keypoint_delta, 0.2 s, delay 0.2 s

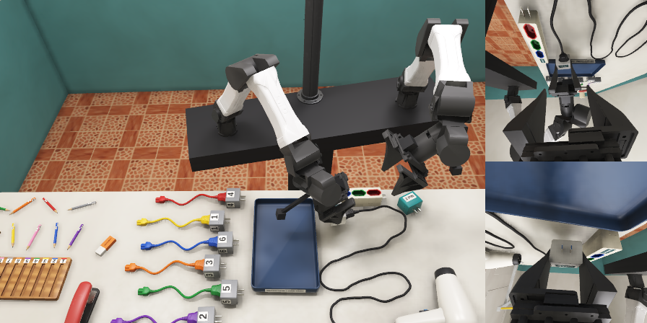R 174 976 690, 66 75 6, -7 -2 100, 50. L 302 845 690, -73 68 -5, 10 3 -99, 75. Camera 1028, -6 73 68, 100 8 0

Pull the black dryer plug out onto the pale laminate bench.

R488446495521477502524481483 L458518506508509503512510504
